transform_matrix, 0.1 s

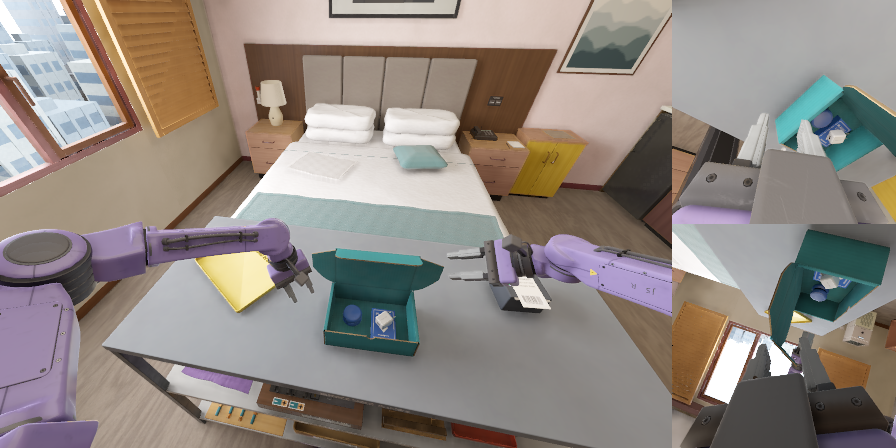R 593 -195 1072, 22 82 -53, -88 -7 -48, 40. L 528 181 963, 2 -24 -97, 59 -78 21, 40. Base. Camera 134 15 1551, 76 14 -64, 18 -98 0
right matrix: 0.428 -0.876 0.220 0.593 -0.569 -0.072 0.819 -0.195 -0.702 -0.476 -0.529 1.072; gripper: 0.040
left matrix: 0.811 0.585 0.025 0.528 0.574 -0.784 -0.236 0.181 -0.118 0.206 -0.971 0.963; gripper: 0.040
base: 0.000 0.000 0.000

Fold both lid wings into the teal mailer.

right matrix: 0.254 -0.960 0.122 0.610 -0.646 -0.075 0.759 -0.201 -0.719 -0.272 -0.639 1.048
left matrix: 0.682 0.731 -0.020 0.539 0.686 -0.649 -0.329 0.200 -0.253 0.211 -0.944 0.975
